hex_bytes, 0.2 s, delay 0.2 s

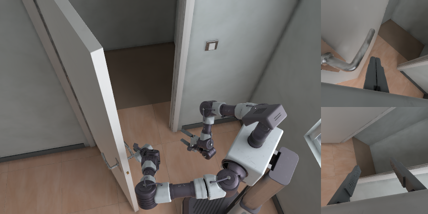R 174 1688 872, -70 25 67, -3 -95 32, 81. L -138 1552 708, -53 66 53, 71 0 70, 0. Camera 2555, 1 84 55, 100 -1 0

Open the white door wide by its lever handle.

7FA8027FC8008008003908066F58037B37ED84BFFF
